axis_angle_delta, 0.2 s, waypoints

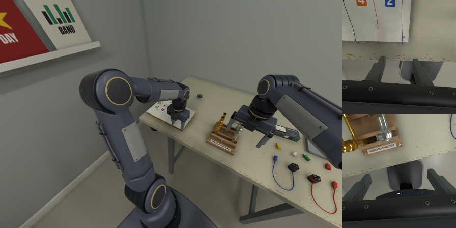R 444 42 1055, 0 0 -100, 0 -100 0, 110. L 385 337 939, -1 0 -100, 10 -99 0, 52. Camera 32 58 1455, 53 49 -69, 68 -73 0

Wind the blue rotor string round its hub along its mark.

right position: -0.1 0.0 0.0; rotation: 0.83 -0.56 0.02 0.1
left position: 1.1 -0.5 -6.4; rotation: -0.02 -0.21 0.98 3.0; gripper: 1.6
